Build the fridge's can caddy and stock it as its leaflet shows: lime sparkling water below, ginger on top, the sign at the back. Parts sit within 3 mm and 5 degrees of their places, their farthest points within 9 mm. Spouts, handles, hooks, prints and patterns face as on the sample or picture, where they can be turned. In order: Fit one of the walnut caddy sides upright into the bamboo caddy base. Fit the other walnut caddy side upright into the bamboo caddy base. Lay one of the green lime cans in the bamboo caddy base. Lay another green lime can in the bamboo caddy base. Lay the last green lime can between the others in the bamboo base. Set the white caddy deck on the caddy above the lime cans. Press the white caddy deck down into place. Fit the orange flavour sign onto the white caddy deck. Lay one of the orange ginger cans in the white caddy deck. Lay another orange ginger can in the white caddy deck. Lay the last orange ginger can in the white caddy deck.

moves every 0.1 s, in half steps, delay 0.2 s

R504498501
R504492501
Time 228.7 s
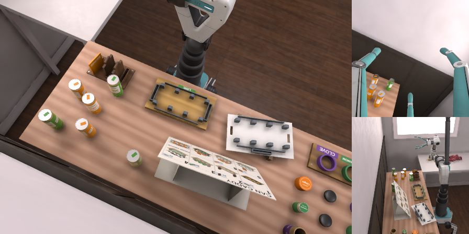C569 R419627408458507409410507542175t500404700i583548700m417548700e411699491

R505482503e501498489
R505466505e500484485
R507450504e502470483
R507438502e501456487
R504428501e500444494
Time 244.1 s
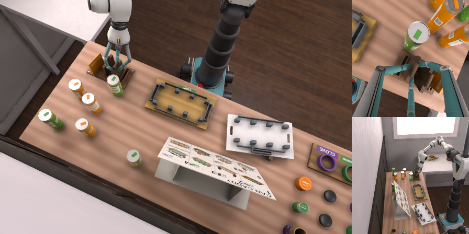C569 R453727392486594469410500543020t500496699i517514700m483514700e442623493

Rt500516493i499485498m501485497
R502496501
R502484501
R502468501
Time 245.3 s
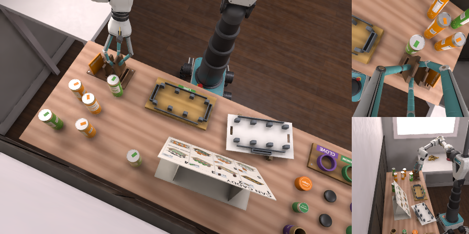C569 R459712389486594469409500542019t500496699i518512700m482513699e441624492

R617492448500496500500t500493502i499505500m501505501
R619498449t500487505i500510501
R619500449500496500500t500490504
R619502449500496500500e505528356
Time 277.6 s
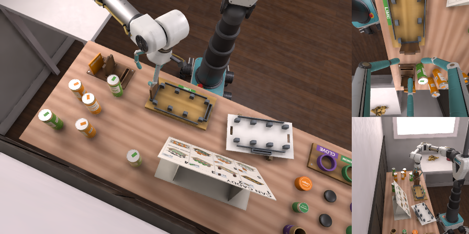C569 R489698371477597509418486445058t500464698i530518698m470517698e444631428

R510500499495528495500t500516497i479488495m521488495
R510502498495528495500t500501500i501500500m499501500e495496512
R510504498495530495500
R510504498493530496500t500492502
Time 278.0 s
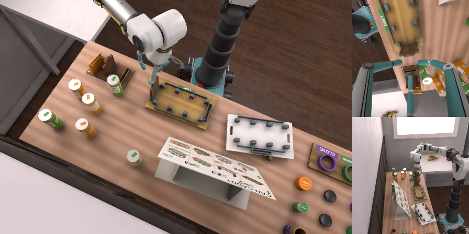C569 R490699371481598510410487459030t500475697i517510697m483510697e443631428

R510506499492532494500
R510508499492532494500t500499500m499500500
R510508499492534494500
R510508498492536494500
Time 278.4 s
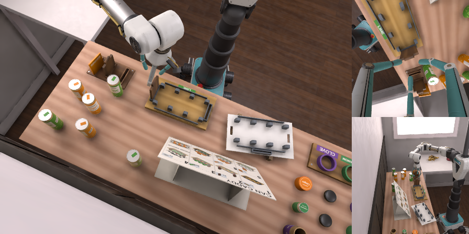C569 R492700370486599509403489477054t500467700i529516699m471517699e443631430

R510508498492538494500
R510508498492540494500
R510510499492540492500
R510510499490540492500
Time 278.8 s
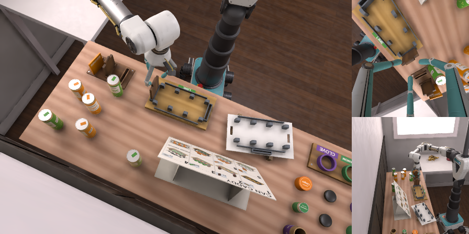C569 R494702369492599507400492500054t500466699i529516699m471517699e442632432

R510510499492538492500
R512508499492536494500
R512508497495528495500
R512508497495520497500
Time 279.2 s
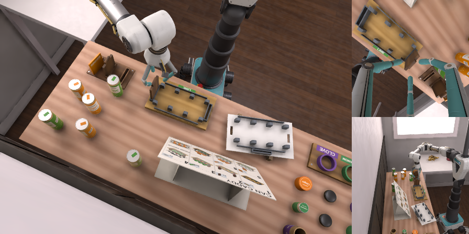C569 R495704369498600503403497524054t500466699i529516699m471517699e441633435

R508506500498512499500
hold
hold
R502498501
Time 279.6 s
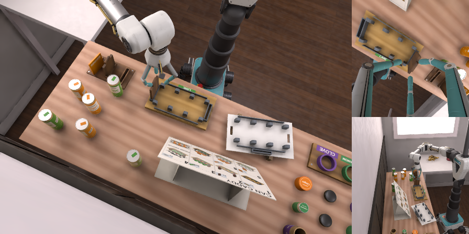C569 R497706368500600500406500535054t500466699i529516699m471517699e441634436

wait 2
R502504501
R502512501
R502518501
R502520501
